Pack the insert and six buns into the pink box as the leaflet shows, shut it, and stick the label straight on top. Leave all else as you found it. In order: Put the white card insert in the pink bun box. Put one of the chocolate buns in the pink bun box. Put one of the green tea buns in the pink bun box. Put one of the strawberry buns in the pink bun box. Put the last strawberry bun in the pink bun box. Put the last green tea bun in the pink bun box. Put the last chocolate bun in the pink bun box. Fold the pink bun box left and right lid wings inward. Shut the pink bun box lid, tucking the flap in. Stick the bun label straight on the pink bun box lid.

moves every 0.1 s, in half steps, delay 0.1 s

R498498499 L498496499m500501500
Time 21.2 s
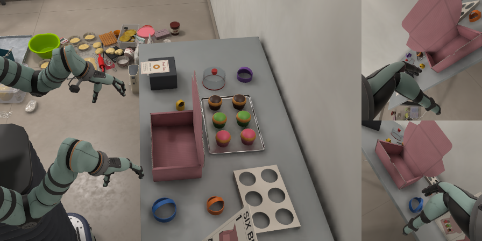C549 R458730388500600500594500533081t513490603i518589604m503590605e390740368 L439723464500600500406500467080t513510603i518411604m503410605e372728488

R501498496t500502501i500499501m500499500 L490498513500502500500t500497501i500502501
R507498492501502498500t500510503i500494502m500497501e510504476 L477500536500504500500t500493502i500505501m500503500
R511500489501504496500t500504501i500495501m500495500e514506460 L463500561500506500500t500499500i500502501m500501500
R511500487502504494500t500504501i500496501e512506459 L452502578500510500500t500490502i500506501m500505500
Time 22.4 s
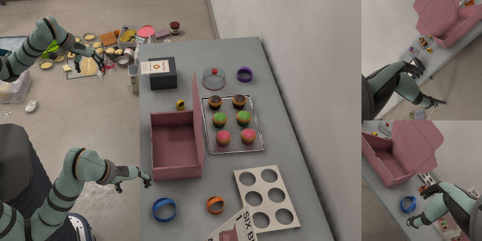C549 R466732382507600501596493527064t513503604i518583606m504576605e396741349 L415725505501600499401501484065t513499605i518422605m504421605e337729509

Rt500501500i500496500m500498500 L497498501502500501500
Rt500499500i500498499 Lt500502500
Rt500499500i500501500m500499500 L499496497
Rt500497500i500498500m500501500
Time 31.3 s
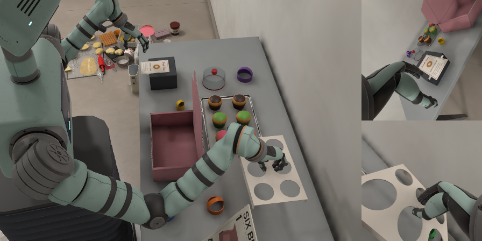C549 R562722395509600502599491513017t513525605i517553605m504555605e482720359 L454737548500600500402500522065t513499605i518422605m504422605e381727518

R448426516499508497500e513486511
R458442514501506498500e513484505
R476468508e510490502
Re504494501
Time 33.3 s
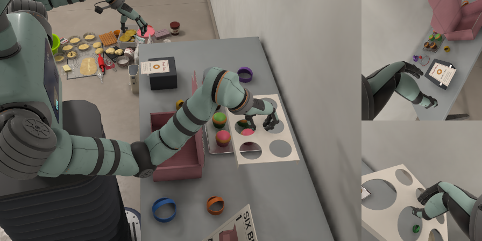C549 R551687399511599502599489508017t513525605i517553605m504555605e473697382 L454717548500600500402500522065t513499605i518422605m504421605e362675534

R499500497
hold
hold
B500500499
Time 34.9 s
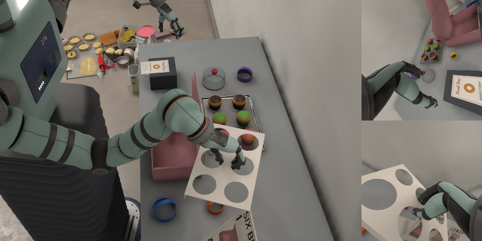C549 R526688370511599498595489470017t513525605i517553605m504555605e449697384 L492717545500600500418500557065t513499605i518422605m504421605e399675565

B489539421
B490538421
B490538422
B490537425
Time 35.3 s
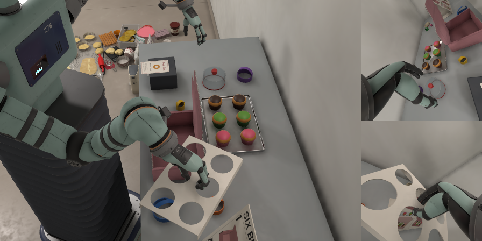C549 R502688356510599495583489445017t513525605i517553605m504555605e431697391 L517717534500600500437500577065t513499605i518422605m504421605e437675579

L499496497 B490535429
B491532434
B491529440
B492526447
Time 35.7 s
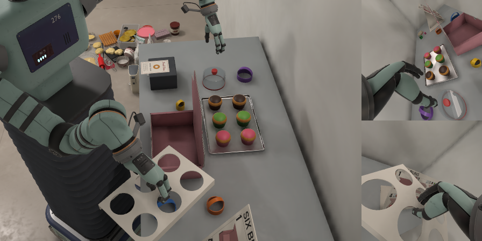C549 R483688351508599493570489429017t513525605i517553605m504555605e420697400 L534717522500600500454500589065t513499605i518422605m504421605e464675582

B493522454
B495518463
B496513472
B497508482
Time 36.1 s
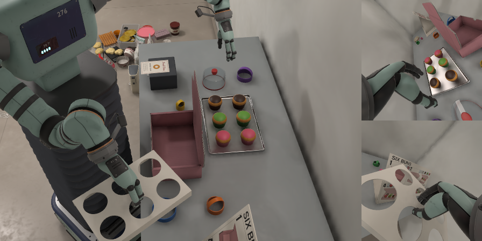C549 R471688349507599492561489422017t513525605i517553605m504555605e414697405 L542717513500600500464500593065t513499605i518422605m504421605e479675581

B498504491
hold
hold
hold
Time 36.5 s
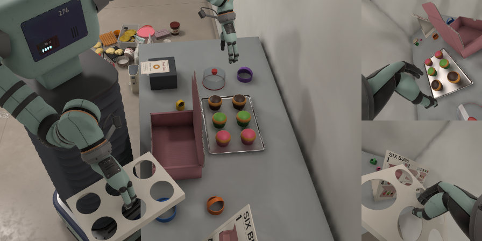C549 R469688348507599492560489421017t513525605i517553605m504555605e413697406 L542717511500600500466500594065t513499605i518422605m504421605e481675581

hold
R501508524500492500500e487514501 L506514490501500496500
R503518546500484500500e470528499 L515530478503498493500
R506530567500478500500e458538498 L521544468505498487500
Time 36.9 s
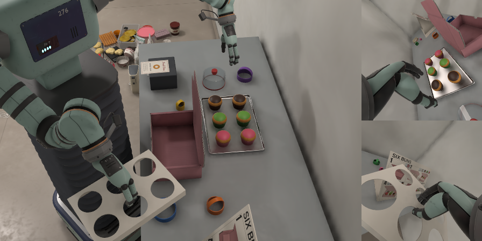C549 R470690354508599492564489424017t513525605i517553605m504555605e410700406 L544721509503600501465500594065t513499605i518422605m504421605e483678579

R507538580500472500500e449540499 L525556458505498483500
R508542589503468499500e445538493 L530562452505498483500
R509542592503468499500e442530484 L532564452505496483500
R508544594502468501500e444522474 L531566454505496483500
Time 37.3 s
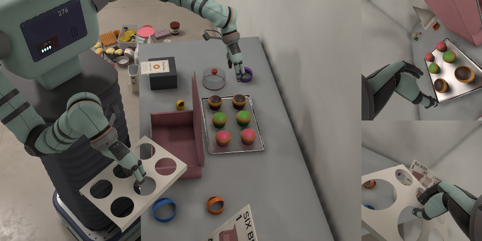C549 R472699372509599493579488440017t513525605i517553605m504555605e398708404 L552735500514599506464500593065t513499605i518422605m504421605e486689569

R508542594502466501500e447510466 L527562459507498483500
R509542592504466500500e451500459 L515556474504498489500
R509542592504466500500e463496464 L505544487500500494500
R506544593502468501500e477500482 L500524496500500496500
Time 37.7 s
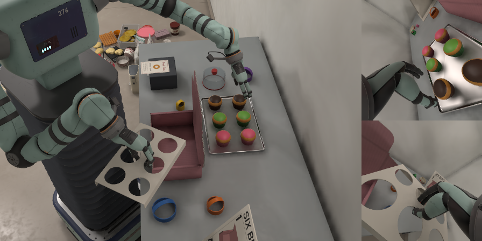C549 R475708390510599495590489458017t513525605i517553605m504555605e390710398 L556747494521597509463500593065t513499605i518422605m504421605e487696561

R508544595502468501500e486502492 L498506499
R509542596503466499500e493504502
R510542594504466500500e497508512
R510542590502468501500e503506514
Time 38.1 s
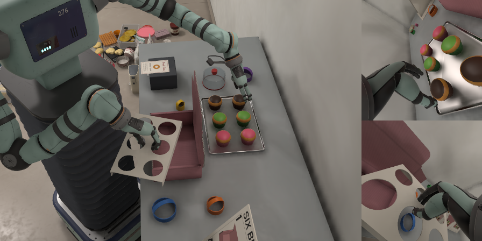C549 R477719413510599498598490484017t513525605i517553605m504555605e386711397 L557749494522597509463500593065t513499605i518422605m504421605e486698560

R511542588502470501500e510494497
R514544585503472499500e518490492
R519544578503474499500e527484491
R527546569503480499500e533486502
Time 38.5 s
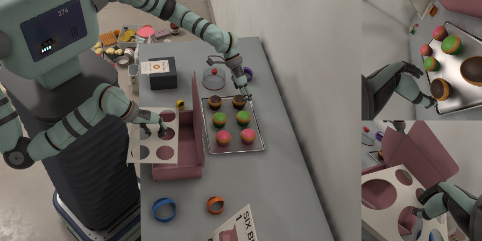C549 R480728429510599500599490502017t513525605i517553605m504555605e389710397 L557749493522597509463500593065t513499605i518422605m504421605e486698560

R534546554500488500500
R536542540500494500500
R532534528
R518518515 L496496500
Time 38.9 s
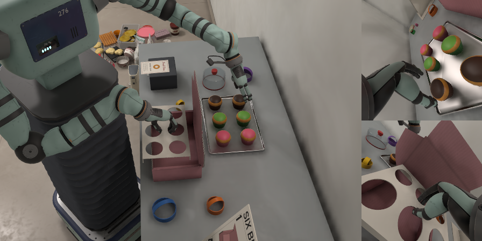C549 R487738440509600501599491510016t513525605i517553605m504555605e396708400 L557749493522597509463500593065t513499605i518422605m504421605e486698560

hold
hold
R498496499501500498500
hold
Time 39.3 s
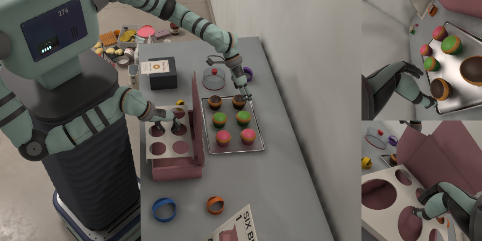C549 R489740441510599502599490510017t513525605i517553605m504555605e397708402 L557749493522597509463500593065t513499605i518422605m504421605e486698560

hold
R504508500499502497500
R512518498
R512520498501502498500
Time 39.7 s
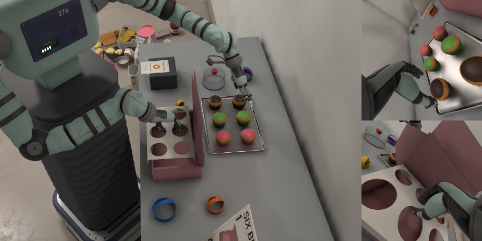C549 R490742441511599501599489509017t513525605i517553605m504555605e398708403 L557749494522597509463500593065t513499605i518422605m504421605e486698560

R507520498
R502524501501500498500
R500526500
R498532499t501502500
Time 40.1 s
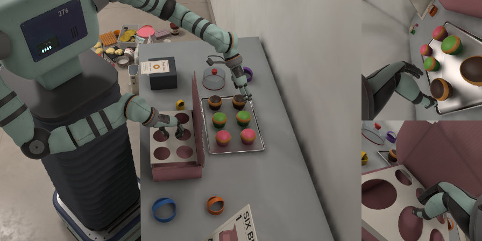C549 R492748441512599502599488508015t513526604i517553605m504555605e398709405 L557749494522597509463500593065t513499605i518422605m504421605e486698560

R497536501t500501500
R497538501t500501500i500499500m500499500
R498540499t499504500i500496500m500496500
R500536500
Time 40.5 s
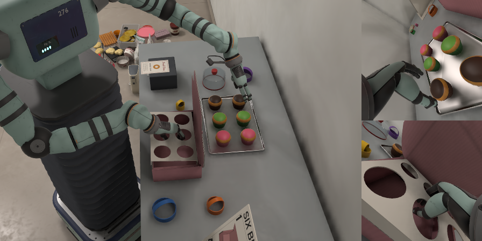C549 R493756441512599502599488508013t513527604i517552605m504554605e398710406 L557749494522597509463500593065t513499605i518422605m504421605e486698560

R500528500t500504500i500496500m500496500
R500522500t500504500i500496500m500496500
R502516501t500495500i500504500m500502500
R502506501t500489500i500510500m500509500
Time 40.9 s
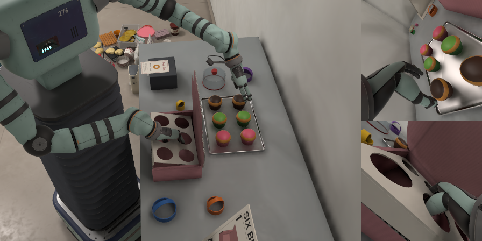C549 R493763441512599501599488508005t513531604i517548605m504549605e398710409 L557749494522597509463500593065t513499605i518422605m504421605e486698560

Rt500486500i500514500m500512500
Rt500489500
hold
hold
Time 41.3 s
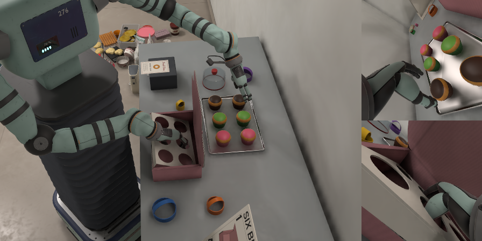C549 R494763441512599502599488508029t513519605i517561605m504560605e399710409 L557749494522597509463500593065t513499605i518422605m504421605e486698560

hold
hold
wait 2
R498486499497500512500i500499500
R499476502496500526500t500501500i500501500m500501500
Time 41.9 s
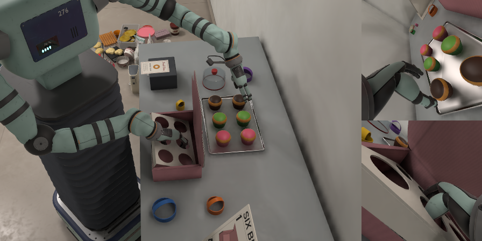C549 R494762441508600501599492508032t512517604i517562605m504561605e400710409 L557749494522597509463500593065t513499605i518422605m504421605e486698560

R501472503496498531500i500499500m500500501e549464500
R501472503498498532500i500501500m500501500e555456496
R501472503498498533500t500501500i500499500e557450497
R500474504496498531500m500499500e555452502
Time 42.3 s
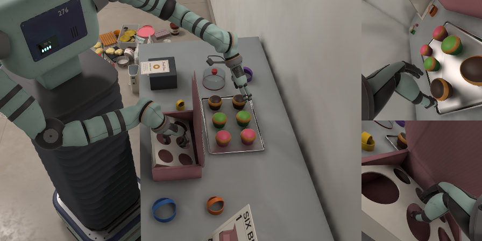C549 R493757442484599498598516510031t513518605i517562605m504562605e411701409 L557749493522597509463500593065t513499605i518422605m504421605e486698560

R497482501497500518500e533468502
hold
hold
Rt500503500i500498500m500497500
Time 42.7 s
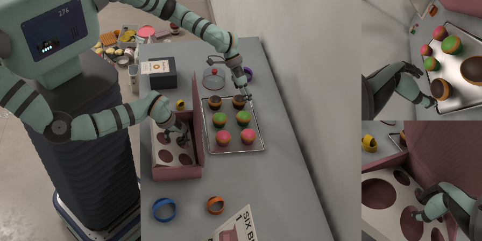C549 R493755442476597497597524509030t513518605i517561605m504561605e415697409 L557749494522597509463500593065t513499605i518422605m504421605e486698560

R498496499t500505500i500496500m500495500
Ri500496500m500495500
Rt500505500i500496500m500495500
Rt500504500i500496500m500495500
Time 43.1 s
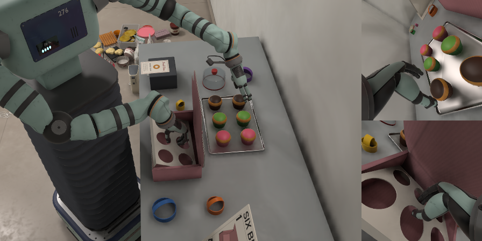C549 R493755442476597497597524509022t513522605i517557605m504556605e415697409 L557749494522597509463500593065t513499605i518422605m504421605e486698560

Rt500504500i500496500m500495500
Rt500499500i500496500m500499500
Ri500496500
Ri500496500m500501499
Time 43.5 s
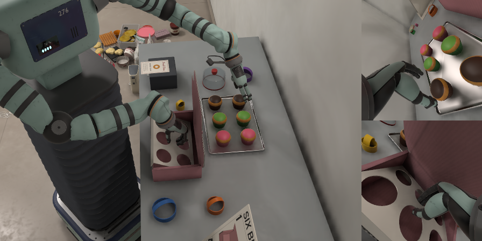C549 R493755442476597497597524509017t513523605i517552605m504554606e415697409 L557749494522597509463500593065t513499605i518422605m504421605e486698560

Ri500495500
Ri500495500
hold
Rt500503499i500500499
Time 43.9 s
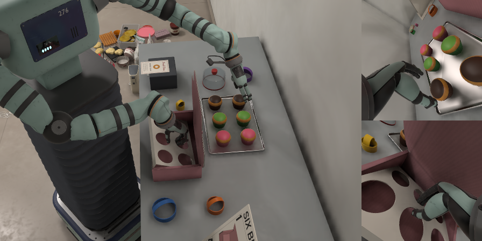C549 R493755442476597497597524509017t513522605i517549606m504554605e415697409 L557749494522597509463500593065t513499605i518422605m504421605e486698560

hold
hold
Rt500502500
Ri500499500
R499498502
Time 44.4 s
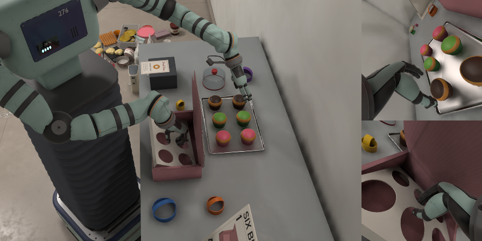C549 R493755442476597497597524509016t513524604i517550605m504554605e415697409 L557749494522597509463500593065t513499605i518422605m504421605e486698560

R506498502501506496500
R513498501502510490500e504494500
R511504500502508479500e495498485
R503512499502502473500m500499500e476514478
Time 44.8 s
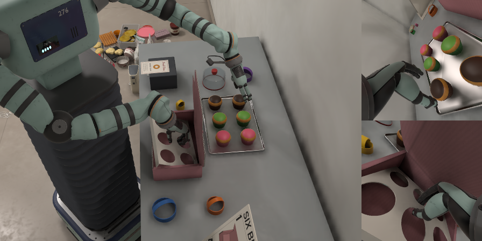C549 R496756442481598499598519505015t512524604i517550605m504554605e415696408 L557749494522597509463500593065t513499605i518422605m504421605e486698560

R493514502504500469500e462528481
R489514500502500467500
R489516500502500467500t500505500i500496500m500496500
R489518500502500468500m500496500
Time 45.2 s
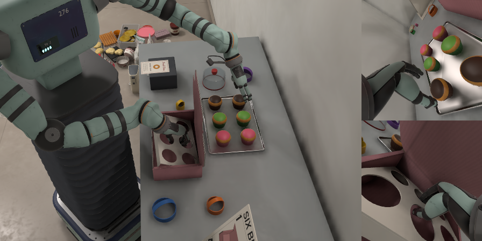C549 R496759442505600501600495505014t513525604i517549605m504553605e406703404 L557749493522597509463500593065t513499605i518422605m504421605e486698560

R496516500503500471500i500496500m500496500
R498514499502500477500t500497500i500504500m500503500
R498506499501500486500t500490500i500514500m500509500
R498500499t500488500i500516500m500512500
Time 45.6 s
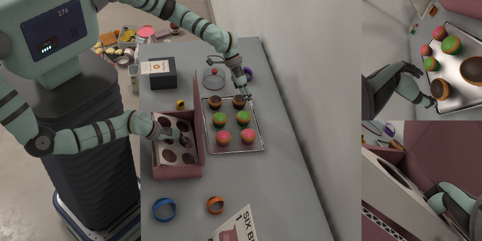C549 R496763442523597503597477505009t513528604i517547605m504551605e399708405 L557749494522597509463500593065t513499605i518422605m504421605e486698560

hold
hold
hold
hold
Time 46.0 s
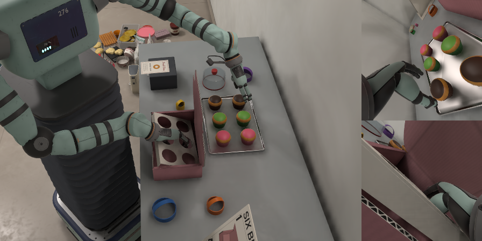C549 R496763442525597503597475504032t513518604i518562605m504562605e399708405 L557749494522597509463500593065t513499605i518422605m504421605e486698560

hold
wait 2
R500488500499498514500m500499500
R502480501498496527500t500501500m499500500
R502478501496494531500i500499500m500499500
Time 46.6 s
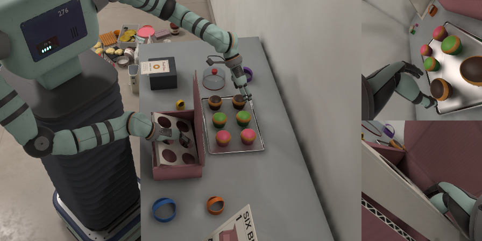C549 R496762442520598503598479505032t513517604i518562605m504562605e401707405 L557749494522597509463500593065t513499605i518422605m504421605e486698560

R500478500496494533500i500501500m500501500
R500476500496494533500i500499500m500499500
R500476500498494533500e550454509
R500478500498496533500e553448512
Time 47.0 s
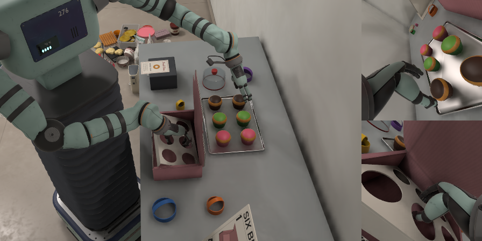C549 R496758442496600500599504509031t513518604i518562605m503562605e411698404 L557749493522597509463500593065t513499605i518422605m504421605e486698560

R499480502496496531500e552448516
R499486502497496518500e532468512
hold
hold
